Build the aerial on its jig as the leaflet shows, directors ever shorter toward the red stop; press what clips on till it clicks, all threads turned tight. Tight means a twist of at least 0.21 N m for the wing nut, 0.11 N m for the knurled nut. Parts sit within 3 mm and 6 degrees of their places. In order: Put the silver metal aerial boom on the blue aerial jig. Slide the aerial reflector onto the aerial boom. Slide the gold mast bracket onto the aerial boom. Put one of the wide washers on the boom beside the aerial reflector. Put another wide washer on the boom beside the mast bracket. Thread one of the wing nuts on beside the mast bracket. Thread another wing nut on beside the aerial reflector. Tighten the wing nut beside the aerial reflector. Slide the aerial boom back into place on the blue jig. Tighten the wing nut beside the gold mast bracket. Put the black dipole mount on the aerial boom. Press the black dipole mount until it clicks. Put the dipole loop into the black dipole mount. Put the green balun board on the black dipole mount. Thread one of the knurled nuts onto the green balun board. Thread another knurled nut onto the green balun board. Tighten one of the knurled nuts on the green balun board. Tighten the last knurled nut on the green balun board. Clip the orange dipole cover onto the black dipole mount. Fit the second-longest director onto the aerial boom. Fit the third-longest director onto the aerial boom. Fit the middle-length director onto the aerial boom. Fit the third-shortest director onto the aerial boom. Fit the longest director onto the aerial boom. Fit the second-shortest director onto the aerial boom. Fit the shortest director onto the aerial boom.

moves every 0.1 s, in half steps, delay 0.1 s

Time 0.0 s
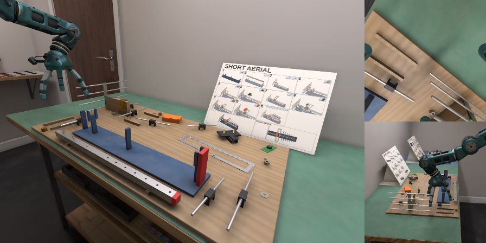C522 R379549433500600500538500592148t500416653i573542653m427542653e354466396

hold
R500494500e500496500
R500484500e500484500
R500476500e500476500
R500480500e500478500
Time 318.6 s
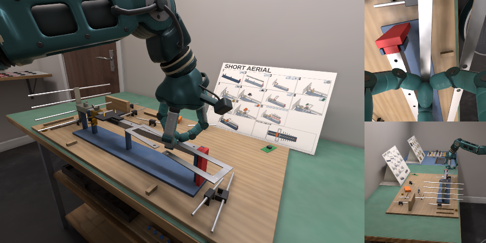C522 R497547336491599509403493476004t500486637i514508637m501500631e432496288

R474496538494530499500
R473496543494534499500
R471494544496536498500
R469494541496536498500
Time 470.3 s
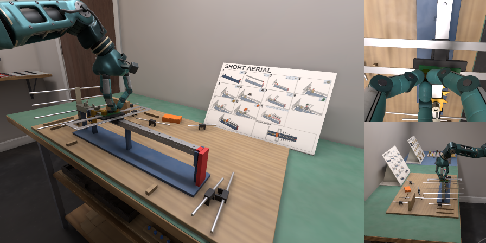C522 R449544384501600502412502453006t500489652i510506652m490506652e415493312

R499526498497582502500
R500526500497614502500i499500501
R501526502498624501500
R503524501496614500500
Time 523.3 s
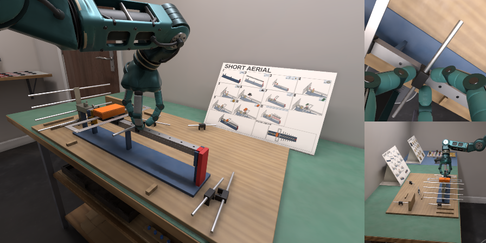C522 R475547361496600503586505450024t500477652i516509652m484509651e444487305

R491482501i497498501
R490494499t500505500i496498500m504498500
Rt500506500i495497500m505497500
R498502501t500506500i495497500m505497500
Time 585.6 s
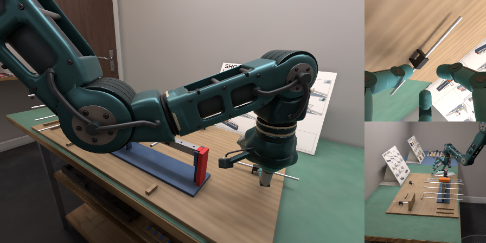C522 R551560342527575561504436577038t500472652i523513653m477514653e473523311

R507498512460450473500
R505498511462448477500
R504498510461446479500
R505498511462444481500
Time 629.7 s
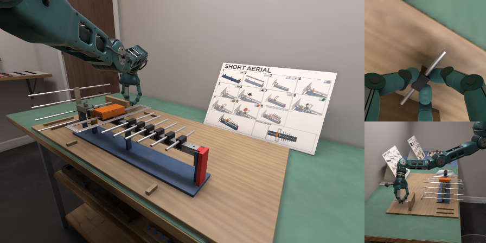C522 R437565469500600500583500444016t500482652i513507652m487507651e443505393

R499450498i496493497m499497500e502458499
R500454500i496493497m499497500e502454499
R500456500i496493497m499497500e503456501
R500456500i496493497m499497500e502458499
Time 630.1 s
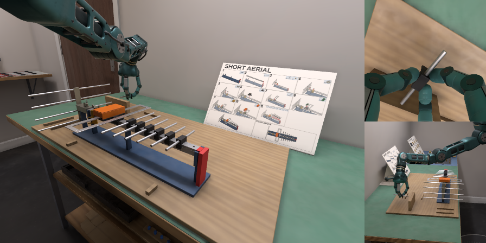C522 R437555469500600500583500444016t500482652i513507652m487507651e443496393

R502456499i496493497m499496499e502458499
R502458499i496493497m499496499e502456499
R500458500i496493497m499497500e502454499
R500456500i496493497m499497500e500454500
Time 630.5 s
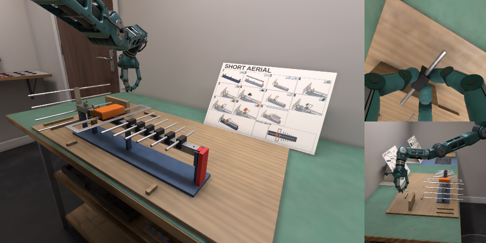C522 R437546469500600500583500444016t500482652i513507652m487507651e443489393

R500454500i496493497m499497500e500456500
R500454500i496493497m499496500e500456500
R500456500i496493497m499496500e500456500
R500456500i496493497m499496500e500456500
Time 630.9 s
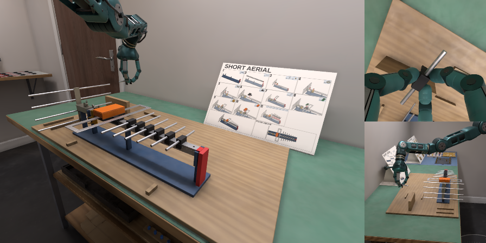C522 R437537469500600500583500444016t500482652i513507652m487507651e443480393

R500460500i496493497m499496499e500458500
R500460500i496493497m499496499e502460499
R500460500i496493497m499496499e502460499
R500460500i496493497m499496500e502460499
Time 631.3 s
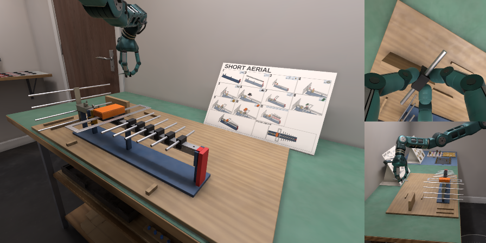C522 R437529469500600500583500444016t500482652i513507652m487507651e443471393

R500460500i496493497m499496500e502460499
R500462500i496493497m499496500e502460499
R500468500i496493497m499496500e502460499
R499480498i496493497m499496500e502466499
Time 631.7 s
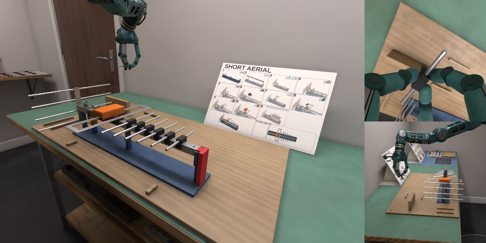C522 R437520469500600500583500444016t500482652i513507652m487507651e443463393

Ri496493497m499496499e502484499
Ri496493497m499496499
Ri496493497m499496499
Ri496493497m499496500
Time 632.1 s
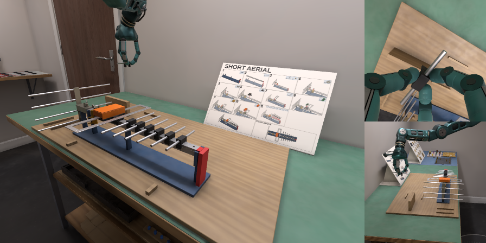C522 R437518469500600500583500444016t500482652i513507652m487507651e443459393

Ri496493497m499496500
R506498499500496500500i496493497m499496500
R533502484500482500500i496493497m499496500
R566506466497466499500i496493497m499496499
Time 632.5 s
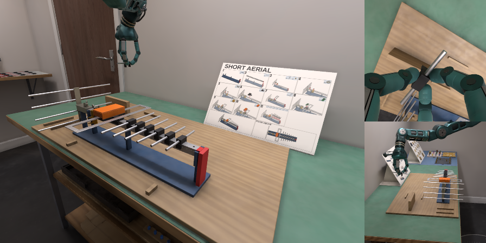C522 R438518469500600500584500446016t500482652i513507652m487507651e445458393

R593512449496452498500i496493497m499496499
R607512438496442498500i495493497m499496499
R608514428494438499500t500511495i494492496m500495499
R603512419493436500500t501512494i493491495m501494498
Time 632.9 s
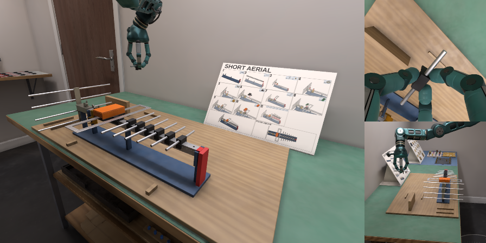C522 R457520458502600499598498479016t500482652i513507652m487507651e457456391

R598512415492434498500i492490495m502494498
R598516415493434497500i493490495m501494499
R606522432501438490500i493490495m501494499
R615530454511440484500i493490495m501494499
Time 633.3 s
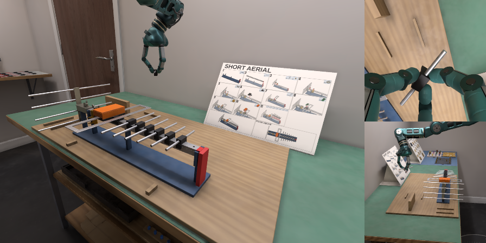C522 R476523444504600497598497520015t500482652i513507652m488507651e466454389

R616532475518440477500i493490495m501494499
R614530486521442470500i493490495m500494499
R605526487518442465500i493490495m500494499
R594520481513440464500i493490495m500494498
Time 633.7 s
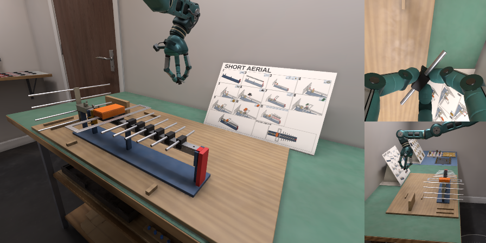C522 R500529438516598514579479557015t500482652i513507652m488507651e473460383

R584512471504438465500i493490495m500494498
R574508461493438466500i493490495m500494499
R566506447484438470500i493490495m500494499
R557504436476438473500t501512495i493490495m500494499
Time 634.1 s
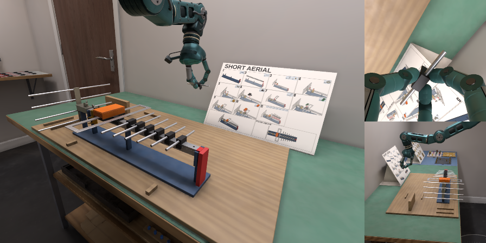C522 R520532431529591528535462586015t500482652i513507652m487507651e473475374

R549502424469442477500t501512495i493490495m500494499
R540500414462444481500i493490495m500494499
R529498399457446487500t501512494i493490495m500494499
R519498387453450492500t501512494i493490495m500494498
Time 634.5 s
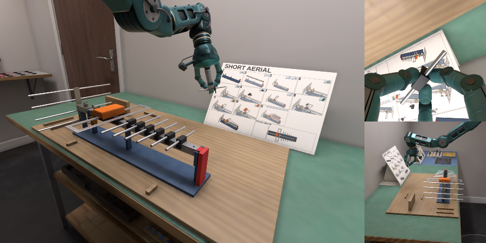C522 R529533417531592522497477597015t500482652i513507652m487507651e472482368

R505498379452456499500t501512494i493490495m500494498
R493500375452460506500t501512494i493490495m500494499
R478502374456464513500t501512494i493490495m500494499
R466506377462468519500t501512494i493490495m500494499
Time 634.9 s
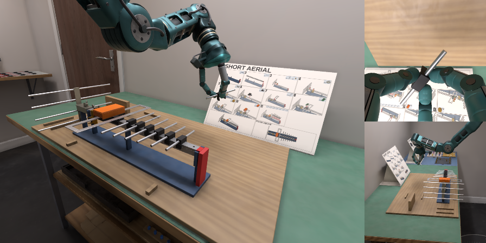C522 R531533392528596501464509593015t500482652i513507652m487507650e469493357

R455512382468470525500i493490495m500494499
R445516386473470529500i493490495m500494499
R436518389479468534500i493490495m500494499
R432520394486466537500i493490495m500494499
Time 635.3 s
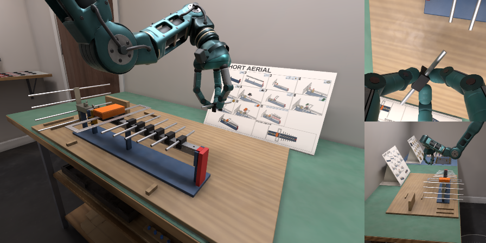C522 R522535367513598484442521579015t500482652i513507652m487507651e462504344

R444520403489458535500i493490495m500494499
R458522411493450530500i493490495m500494499
R473530434497456521500i493490495m500494499
R483536458499470513500i493490495m500494499
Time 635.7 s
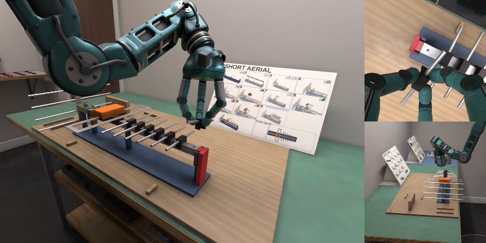C522 R509540344494597476415508552015t500482652i513507652m487507651e450512327

R494526483499484506500i493490495m500494499
Rt500508497i496493497m498496500
Ri496493497m498496500
R500500500i496493497m499496499
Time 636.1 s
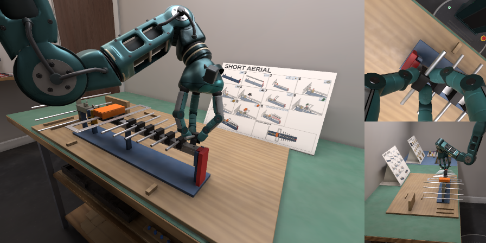C522 R508544340493597475410505543016t500482652i513507652m487507651e447513324

Rt500511495i496493497m499496499
R499508498503502501500i496493497m499496500
R499514498506504501500i496493497m499496500
R498512497506504501500t500510496i496493497m499496500
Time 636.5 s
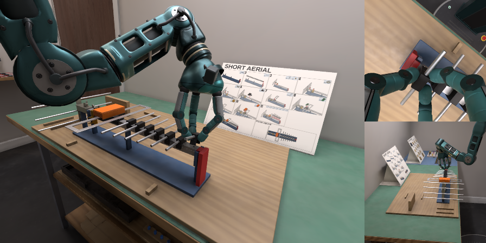C522 R508545340493597476410505544016t500482652i513507652m487507651e447513324

R496504493i496493497m499496500
R496500493503500498500i496493497m499496500
R497502495507500496500t500510495i496493497m499496499
R496504493515500490500i496494497m501495498
